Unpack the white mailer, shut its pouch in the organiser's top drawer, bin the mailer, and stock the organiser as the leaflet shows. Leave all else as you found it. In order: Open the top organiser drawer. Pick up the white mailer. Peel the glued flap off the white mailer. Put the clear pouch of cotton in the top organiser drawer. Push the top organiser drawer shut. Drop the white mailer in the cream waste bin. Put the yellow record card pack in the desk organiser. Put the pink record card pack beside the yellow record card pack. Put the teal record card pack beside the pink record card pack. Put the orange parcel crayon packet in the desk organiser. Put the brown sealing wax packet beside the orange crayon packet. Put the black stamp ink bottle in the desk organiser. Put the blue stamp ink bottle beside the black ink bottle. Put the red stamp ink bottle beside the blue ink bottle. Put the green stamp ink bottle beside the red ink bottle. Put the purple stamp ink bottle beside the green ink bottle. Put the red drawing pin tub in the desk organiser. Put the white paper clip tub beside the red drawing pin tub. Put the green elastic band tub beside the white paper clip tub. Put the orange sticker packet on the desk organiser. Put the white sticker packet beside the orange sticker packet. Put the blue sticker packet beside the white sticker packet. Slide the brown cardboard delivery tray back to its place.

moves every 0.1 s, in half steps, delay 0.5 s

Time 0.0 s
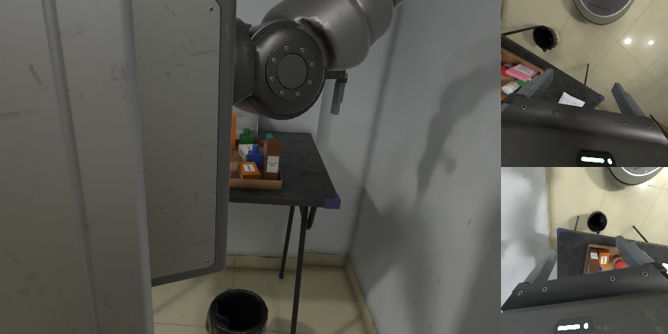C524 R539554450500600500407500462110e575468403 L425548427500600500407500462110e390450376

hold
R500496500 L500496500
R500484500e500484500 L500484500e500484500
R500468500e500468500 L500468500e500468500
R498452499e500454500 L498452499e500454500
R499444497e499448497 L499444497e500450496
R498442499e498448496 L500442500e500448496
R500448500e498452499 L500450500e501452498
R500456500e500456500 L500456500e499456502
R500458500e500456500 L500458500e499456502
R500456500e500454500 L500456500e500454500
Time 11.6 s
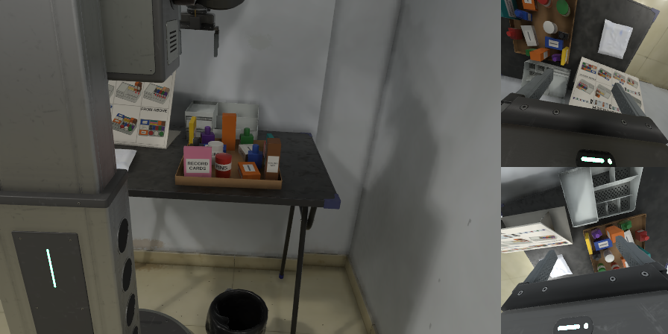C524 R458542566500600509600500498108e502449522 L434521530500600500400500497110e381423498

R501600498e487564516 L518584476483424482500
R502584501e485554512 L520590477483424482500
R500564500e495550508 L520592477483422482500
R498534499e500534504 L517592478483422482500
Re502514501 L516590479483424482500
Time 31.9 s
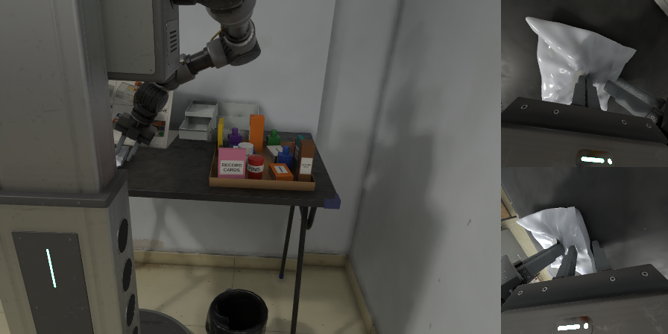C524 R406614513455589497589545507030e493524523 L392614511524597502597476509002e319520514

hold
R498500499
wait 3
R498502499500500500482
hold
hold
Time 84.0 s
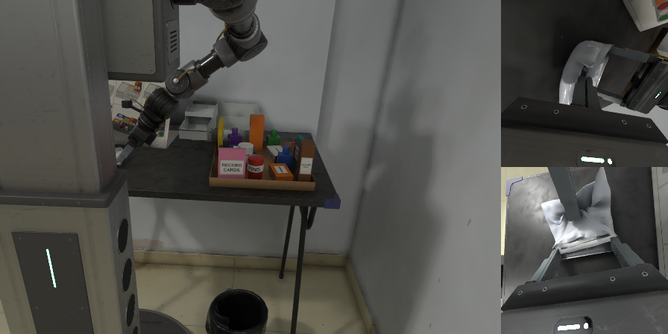C524 R405614514438579494490500600093e498521524 L392611512561579506578438508002e295527494

hold
hold
hold
hold
hold
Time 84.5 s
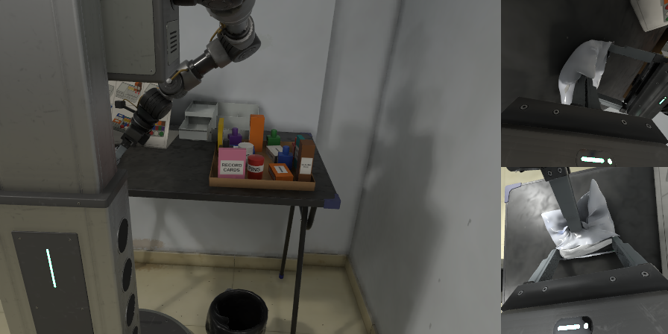C524 R400614514439579494491500600098e494522524 L392613511561579506578438508002e295528494

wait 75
R502498501500500500493
hold
R501500503501500498500
R497504501500500496493
R494504501500500493500
R493504500501500491493
R493502500
R496502502501500498493
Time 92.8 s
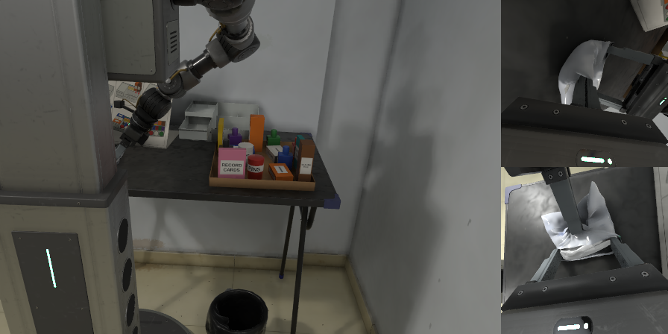C524 R400614514439579494491500600091e493522524 L392613511561579506578439508002e296528494

hold
R499502502500500500493
hold
hold
hold
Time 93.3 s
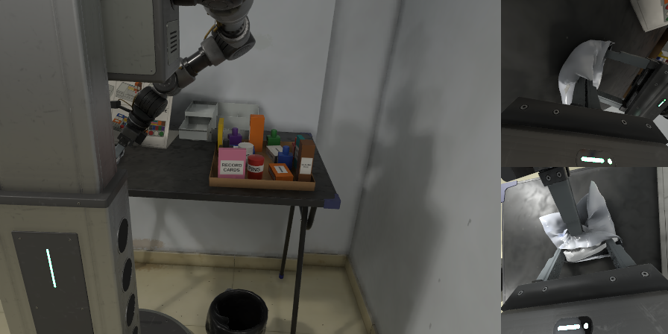C524 R399614514443582495491500600077e489521525 L392613511561579506579439508002e296528494

hold
hold
hold
hold
hold
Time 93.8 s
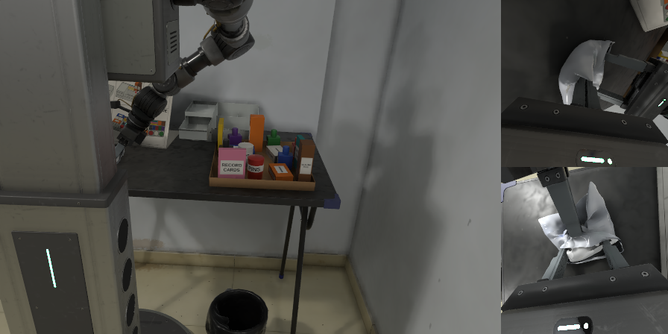C524 R399615514443582495491500600064e489521525 L392613511561579506578438508002e296528494

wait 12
R500500500500500500493 L499504497500500500504
hold
R500500500500500500493
R500502500500500500493
R500502500500500500493
R500502500500500500493
R500500500500500500493
R500500500498500499493
R500500500498500499493
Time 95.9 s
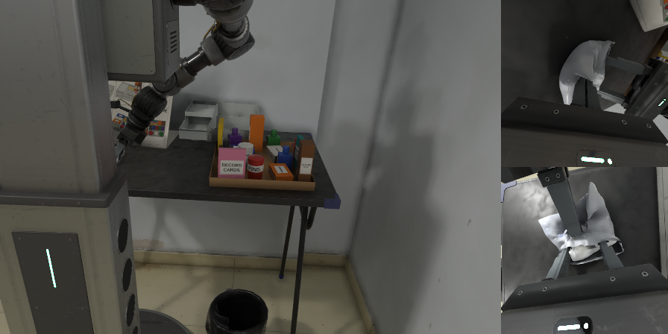C524 R399614514443582495491500600051e489521525 L392613511561579506578438508002e295528494

R497502501500500500493
R497502501500500500493
hold
R499500502500500500493
hold
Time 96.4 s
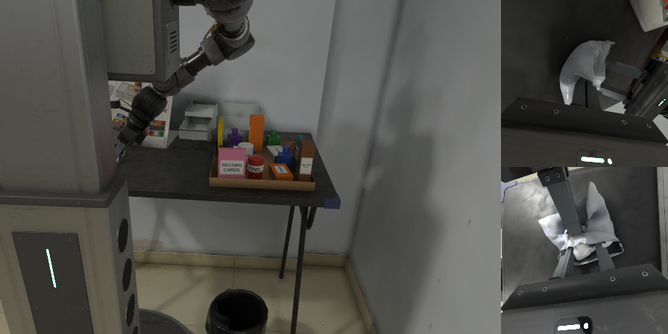C524 R399615514443582495491500600035e489521525 L392613511561579506578438508002e295528494

R500500500500500500493
L501504498
R499502502500500500493
R499502502
R499500502500500500494
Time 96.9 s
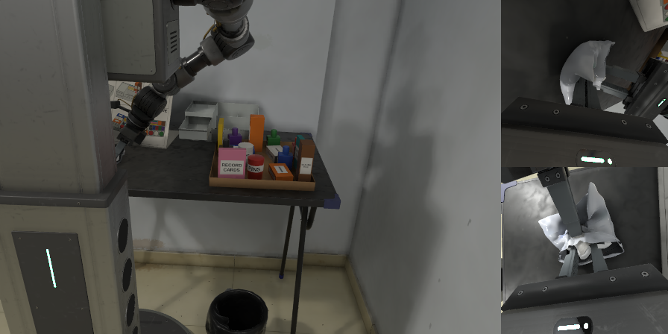C524 R399615514443582495491500600023e489521525 L392613511561579506578438508002e295528494

hold
L499502497
L499492497
R499502502502500501495 L499484497
L499478497
L498476499
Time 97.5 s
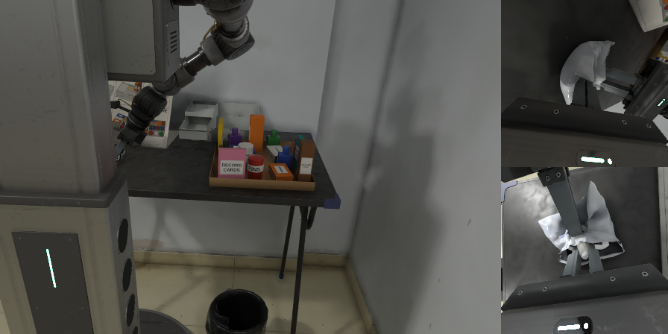C524 R399614514443582494491500600014e489521525 L392613511561579507578438508002e295528494

R501502498 L498476499
L498480499
L500488500
hold
hold
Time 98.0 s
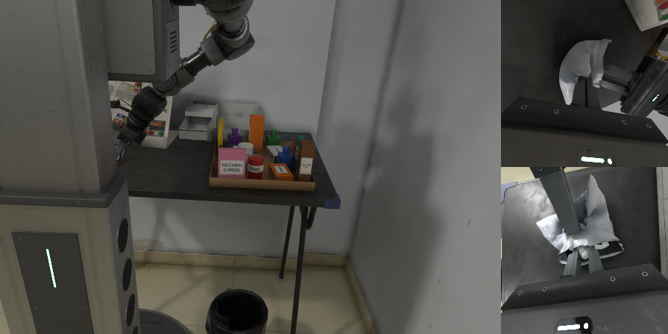C524 R399614514443582495491500600014e489521525 L392610511561579506579439508002e295527494

hold
hold
hold
hold
hold
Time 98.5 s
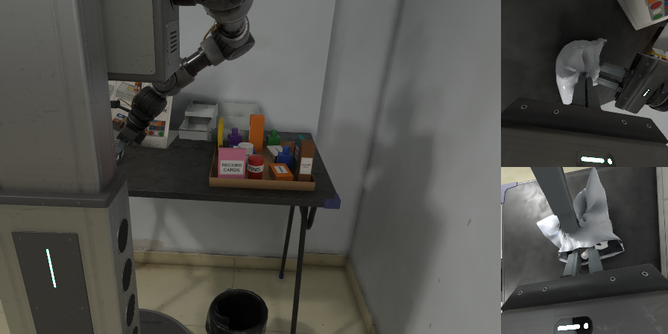C524 R398614514442582495491500600014e489521525 L391607511561579506579439508002e294525494

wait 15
R512488500499500494500
R523472501501500491500
R529458502500500488500
R531454503500500488500
R530450505500500486500 L497500498
R532446506501500484500
R532444506502500482500
R532448506503500485504
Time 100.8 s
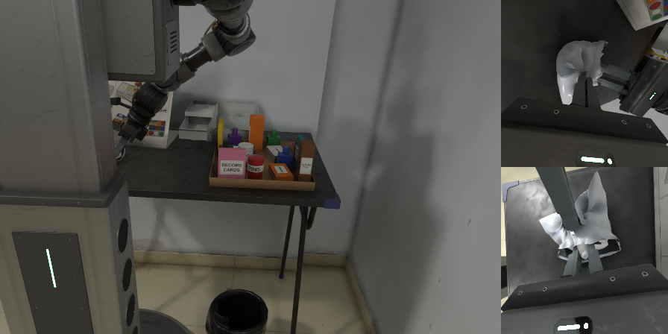C524 R401611514445584495491500600014e490518526 L392606511561579506578438508002e294525494

R524464504502500489504
R510484499500500496504
R501498498498500499504
R500500500500500500504
R500502500500500500490
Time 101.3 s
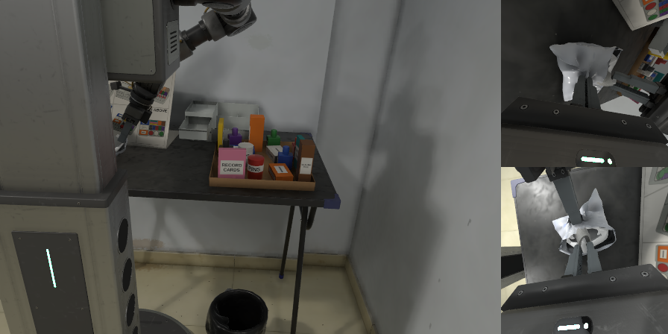C524 R407599515455589496491500600009e490505529 L392606511562578506578438508002e294525494

hold
R500500500
R500498500
hold
hold
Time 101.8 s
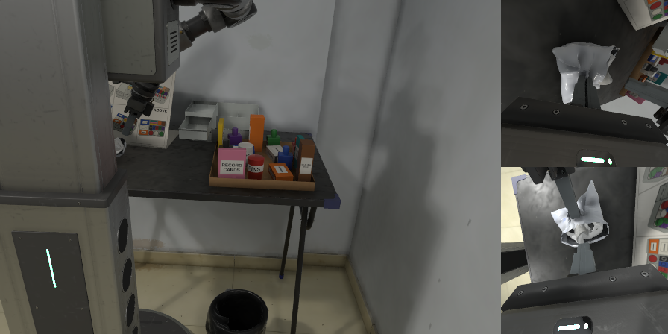C524 R409596515458591496491500600000e490500530 L391606511561579506578439508002e293525494

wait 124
R500500500500500500540
R500500500500500500540
R500500500500500500540
R501500498500500500533
hold
hold
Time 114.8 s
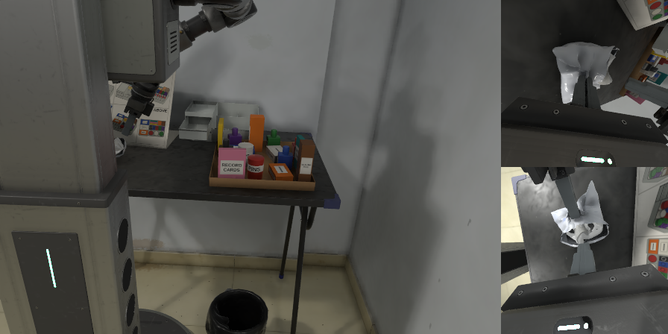C524 R409596515458591496491500600000e490499530 L391606511561579506578438508002e293525494

R498500499500500500493
R495500497
R493502493
R491506492500500500507
R488512492
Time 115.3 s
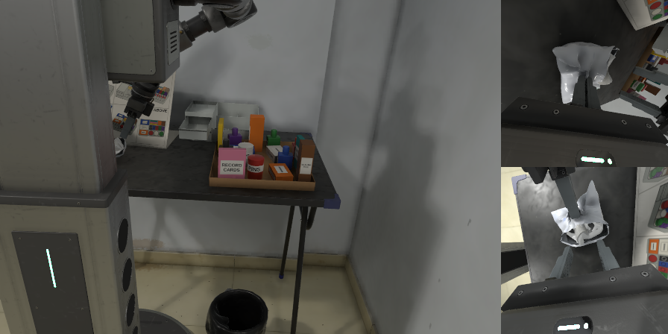C524 R409596515458591496491500600046e490500530 L391606511561579506578438508002e293525494

R484520495
R482528495
R482532498
R485532497
R487530499
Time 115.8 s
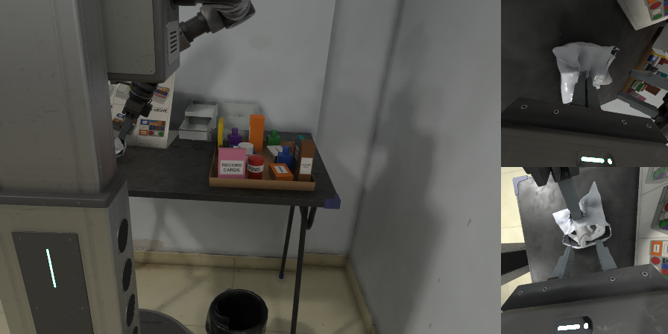C524 R408596514458591496491500600046e489500530 L391606511561579506578438508002e293525494

R489526498
R493514500
hold
hold
hold
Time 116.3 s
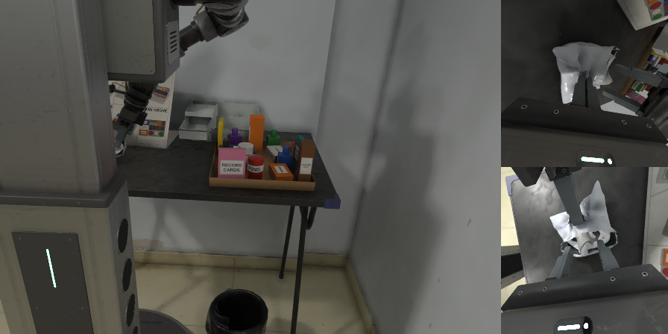C524 R404603513458591496491500600046e484506529 L391606511561579506578438508002e293525494

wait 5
R498506499500500500493
R496512500
R497514498
R497508501500500500493
hold
R500500500500500500493
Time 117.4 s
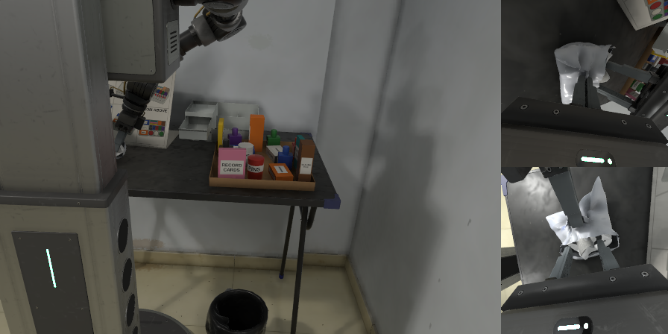C524 R403606513458591496491500600046e483509529 L391606511561579506578438508002e293525494

hold
R503500499500500500493
hold
R500500500500500500493
R500500500
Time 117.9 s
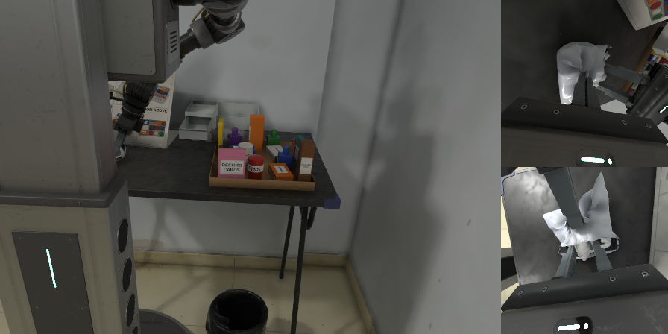C524 R402608513458591496491500600032e482511528 L391606511561579506578439508002e293525494

R500500500500500500495
L500500500500500500509
R500500500500500500496
hold
R500500500500500500496
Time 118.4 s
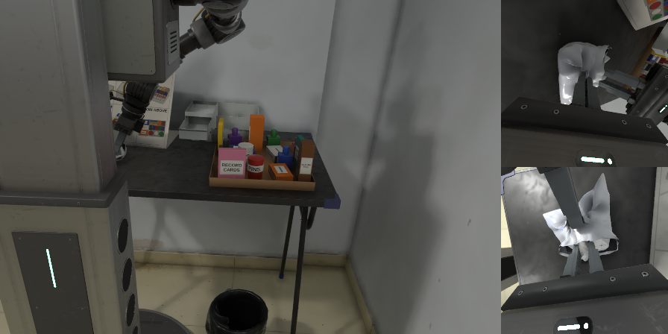C524 R402608513458591496491500600014e482511528 L391606511561579506578438508002e293525494

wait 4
R510498499
R518498502
R522498502
R525500502
R525500502
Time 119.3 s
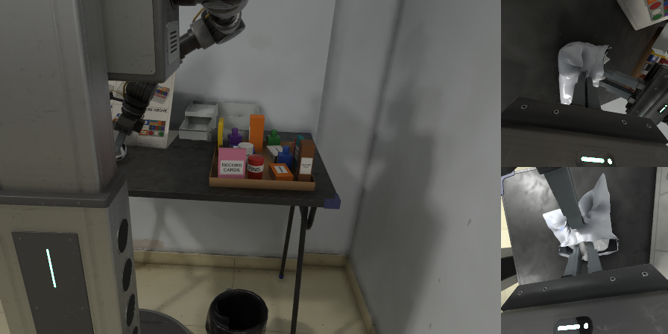C524 R402608513458591496491500600012e482511528 L391606511561579506578438508002e293525494

R522498502
R513498501
hold
hold
hold
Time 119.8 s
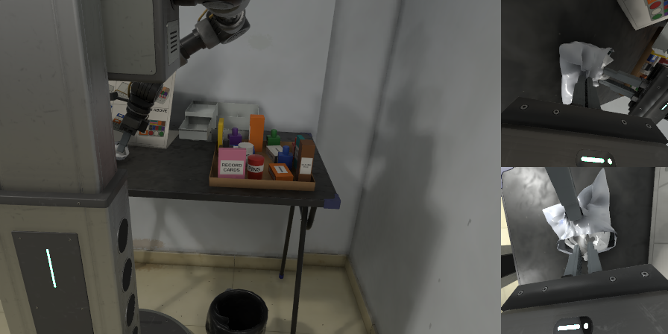C524 R406608513458591496491500600012e485510528 L391606511561579506578438508002e294525494

R504492500
R507482500
R509476501
R509476501
R509478501
R509478501
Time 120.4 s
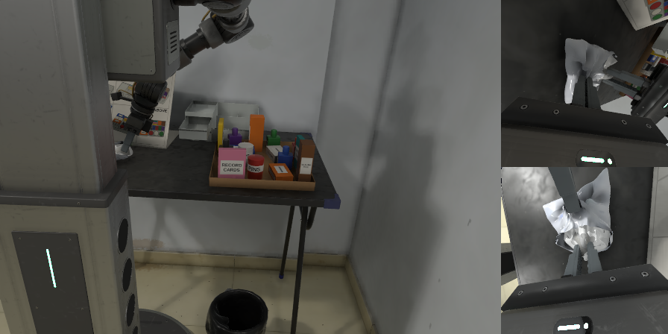C524 R408608513458591496491500600012e488510528 L391606511561579506578438508002e294525494

R510478499
R510478499
R506484502
Re499490502
L498500499
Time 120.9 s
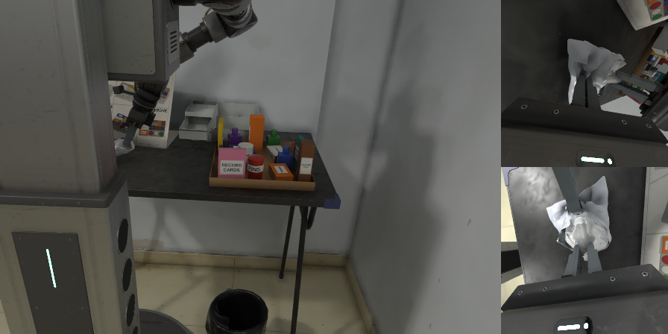C524 R410602514458591496491500600012e491506529 L391606511561579506578438508002e294525494

hold
hold
R501500498 L500500500500500500490
hold
hold
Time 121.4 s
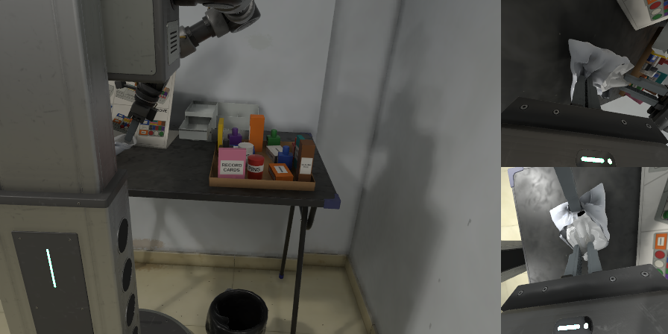C524 R412599514458591496491500600012e492503530 L391606511561579506578438508002e294525494

hold
hold
hold
R500486500
R500470500
R499460502
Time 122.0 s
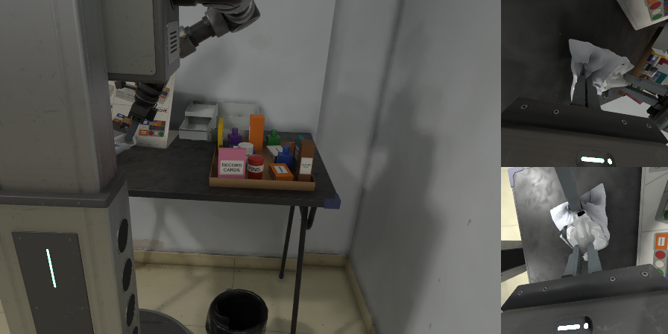C524 R412599514458591496491500600012e492502530 L391606511561579506578438508002e293525494

R500460500
R500462500
R500462500
R500462500
R500464500
R500478500
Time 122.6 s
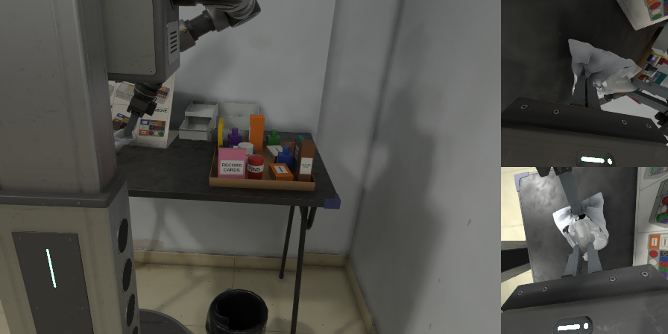C524 R412594514458591496491500600012e492499530 L391606511562579506578438508002e293525494

R500490500
Re497492501
hold
hold
hold
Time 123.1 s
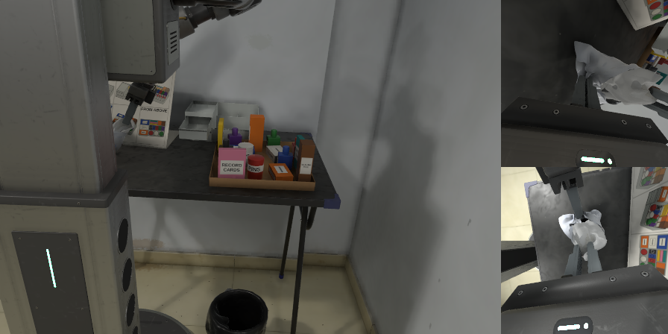C524 R411585514458591496491500600012e493492531 L391606511562579506578438508002e293525494

R503474499
R504446500
R506424502
R509422501
R516428508502508501500
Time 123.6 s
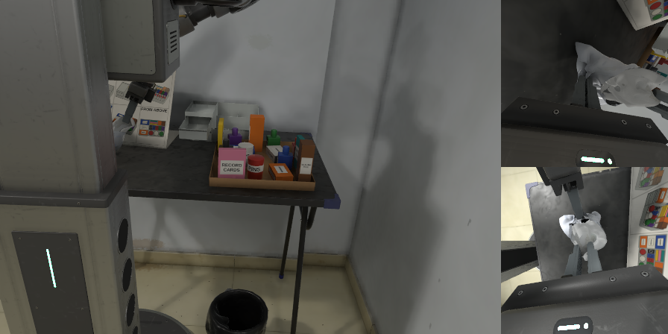C524 R411584514458591496491500600012e492490531 L391606511561579506578438508002e293525494

R525450514502518501500
R537470531504538505500e544474490
R548490543506556506500e549490491
R563504553506574509500e551502490
R571508560508582510500
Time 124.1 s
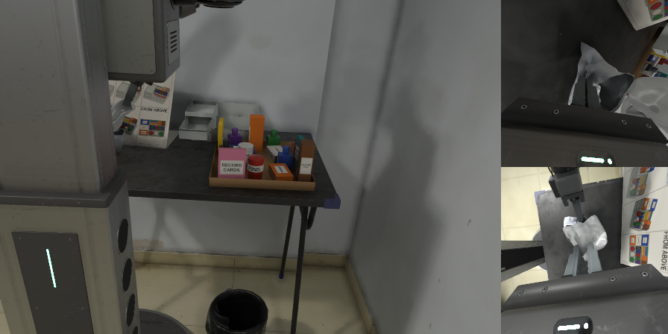C524 R413570514458591496491500600012e495480531 L391606511561579506578438508002e293525494

R577512562509584508500
R579512563509586508504
R580512564509586508500e483492504
R581512562509586508500e462482507
R582512560510586507500
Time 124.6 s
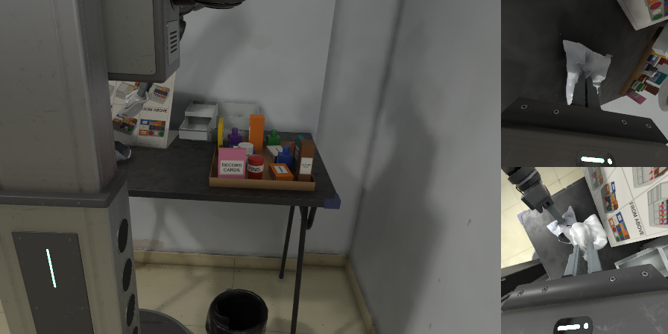C524 R424566524457588518533497594011e505475528 L391606511561579506578438508002e293525494

R581510559510584507500e443496511
R573512552510578507504e443508511
R561518542508566505500
R542532527505544503500
R524542515
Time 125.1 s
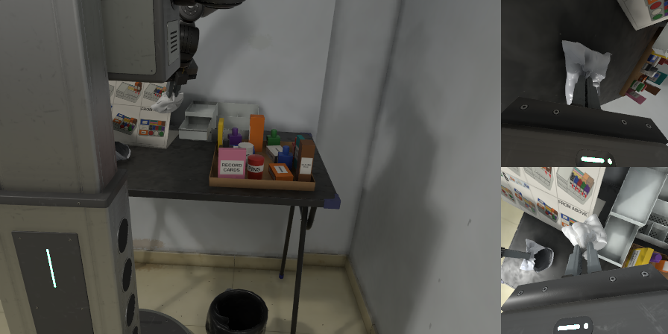C524 R443569539475583550587497549010e508474528 L391606511561579506578438508002e293525494

R510534507501506498500
hold
hold
hold
hold
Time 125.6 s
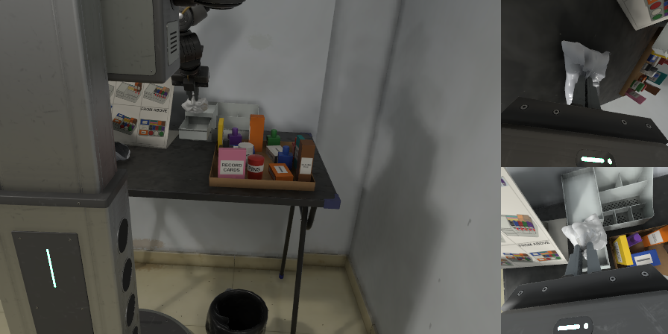C524 R458574549501579561600500498010e497476530 L391606511561579506578438508002e293525494

hold
R502514494490502501500
R503526485480502501500
R500536481473500502500
R500538481475498503500
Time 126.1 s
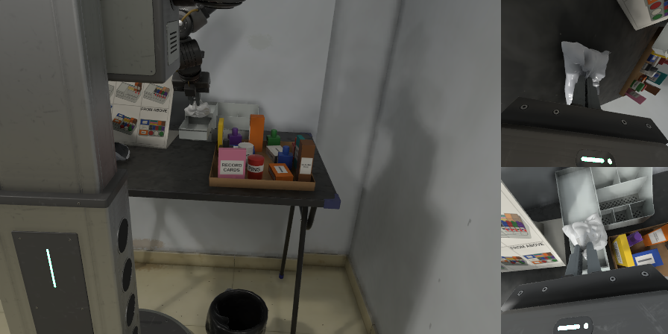C524 R459577549502579562600499498010e496480530 L391606511561579506578438508002e293525494

R500544488490500501500e522544500
R502548494507500500500e506566499
R499548502517500499500e493570500
R498548506519500500500
R499542513522500500500e493568493
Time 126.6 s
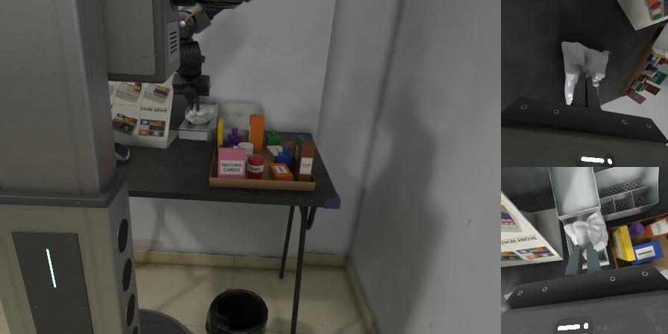C524 R459582547502586551600499497010e501482530 L391606511561579506578438508002e293525494

R500544514522500500500e507572493
R503532525516500501500e516552486
R502518537509500501500
R501508543
R500504540500500500535e518500495
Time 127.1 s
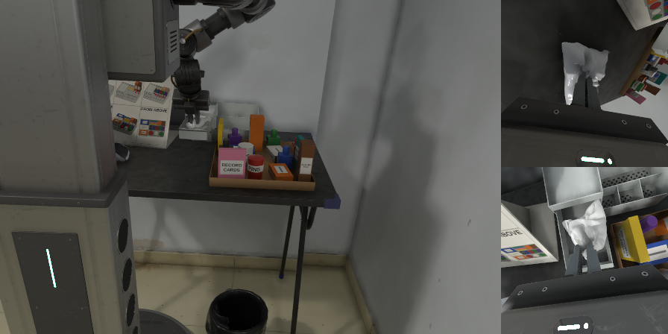C524 R459593547502582557600500497010e502495529 L391606511561579506578438508002e293524494

R500500529e518500498
hold
hold
hold
hold
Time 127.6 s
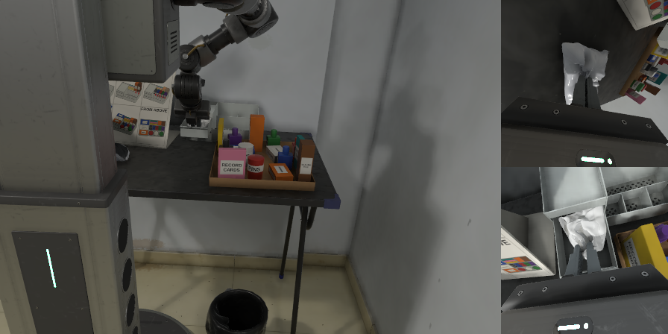C524 R459599554502577564600500497010e505505528 L391606511561579506578438508002e293525494

R499498497
R500480486
R498460473500500500495
R498444458497500501500
R496442450493500500493e464450515
R497448446488500500500e446426517
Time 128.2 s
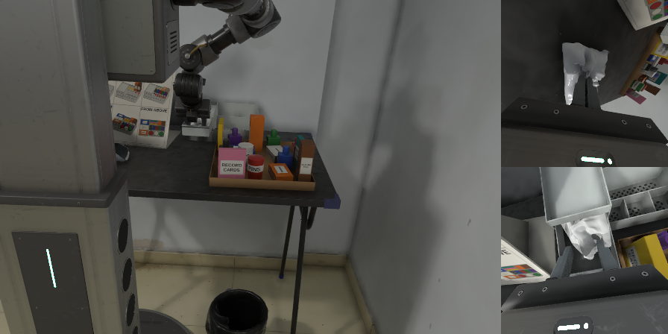C524 R459599557502577564600500497045e507505527 L391606511561579506578438508002e293525494

R500458448487500499493e448426514
R501476465
hold
R502500497498502499500
hold
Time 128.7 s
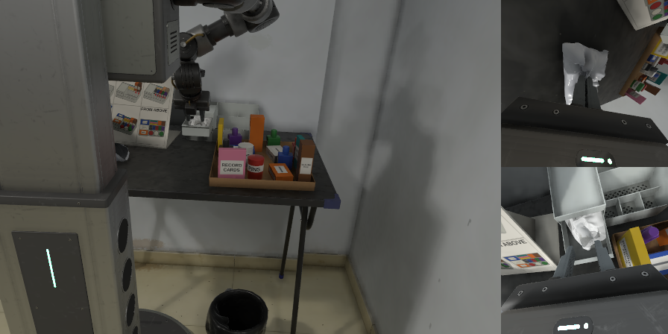C524 R459590549501578562600501498038e505500528 L391606511561579506578438508002e293525494

hold
hold
hold
R500520488499500502493 L505480496494496494500
R501544477 L512458493488494485500
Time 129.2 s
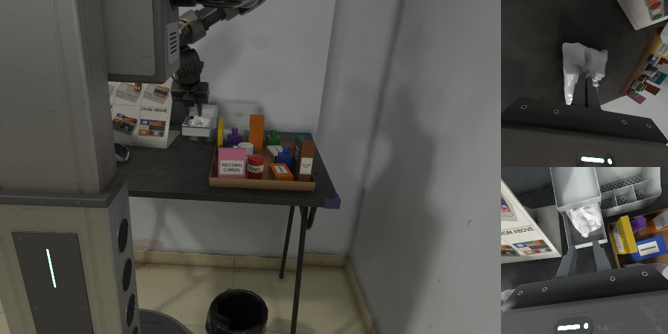C524 R459584542502582558600500497031e498490530 L391606511561579506578438508002e293525494

R502572482500500500497 L521438485482490476500
R500582500 L533430474478490471500
R502564530e551564483 L545434463476488470500
R503532554e563534484 L557444456475488469500
R505508570e556502491 L571454446476486468500
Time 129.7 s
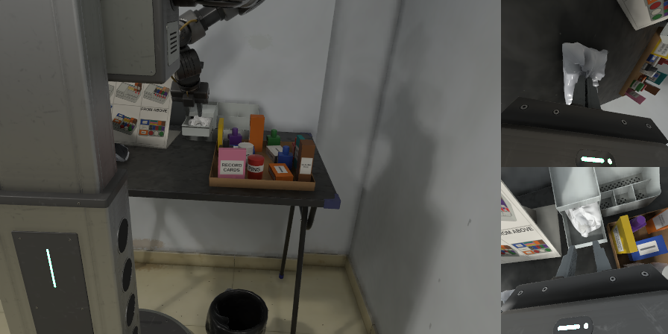C524 R458585542502582557600500497025e497491530 L392605511562578506578438509002e293525494

R502502570e535488497 L579462437477486469500
R501498572e522482500 L585470431477488469500
R500498569 L588478430478488471500
R501498560 L592486428480488473500
R502498549 L593490427480488475500e553584473
